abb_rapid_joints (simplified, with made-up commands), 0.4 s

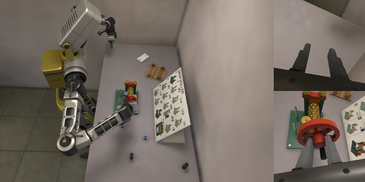R joints 102 105 -98 127 125 -61 104, 333 -285 212, 31 68 -66, 94 -13 31, 23. L joints 83 83 -79 129 -88 94 -139, 318 321 152, 0 0 -100, 9 100 0, 36. Torso joints 440. Base. Camera 167 -875 1166, 19 56 -80, 97 -24 6
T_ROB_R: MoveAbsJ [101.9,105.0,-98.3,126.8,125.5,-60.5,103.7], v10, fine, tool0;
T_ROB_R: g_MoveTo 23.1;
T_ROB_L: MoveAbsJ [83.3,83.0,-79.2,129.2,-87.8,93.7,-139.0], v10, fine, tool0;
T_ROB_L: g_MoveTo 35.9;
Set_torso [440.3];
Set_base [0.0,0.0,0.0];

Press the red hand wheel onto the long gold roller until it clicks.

T_ROB_R: MoveAbsJ [96.1,101.8,-117.4,113.6,142.2,-54.1,83.1], v300, fine, tool0;
T_ROB_R: g_MoveTo 0.2;
T_ROB_L: MoveAbsJ [83.3,83.1,-79.3,129.2,-87.9,93.6,-139.0], v10, fine, tool0;
Set_base [0.0,-0.1,0.0];
